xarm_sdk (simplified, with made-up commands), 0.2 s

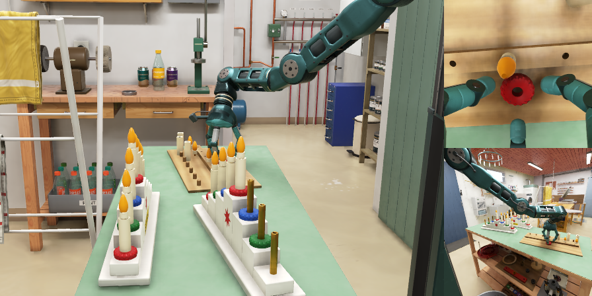R 531 -216 45, 0 0 -100, -24 -97 0, 57, tips 0 -36 152, 32 18 153, -32 18 152. Base. Camera 343 1350 479, 11 -96 -25, -99 -12 1
arm.set_servo_cartesian([531.0, -216.1, 44.6, -179.8, -0.2, -13.6])
arm.set_gripper_position(325)
arm.move_thumb(0.0, -36.3, 152.0)
arm.move_index(31.6, 18.2, 152.6)
arm.move_middle(-32.0, 18.5, 152.3)
base.move(0.0, 0.0, 0.0)

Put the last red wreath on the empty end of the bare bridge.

arm.set_servo_cartesian([530.1, -215.5, 39.4, -180.1, -0.1, -13.6])
arm.move_thumb(0.0, -35.7, 151.9)
arm.move_index(32.0, 17.8, 152.5)
arm.move_middle(-32.1, 18.5, 152.2)
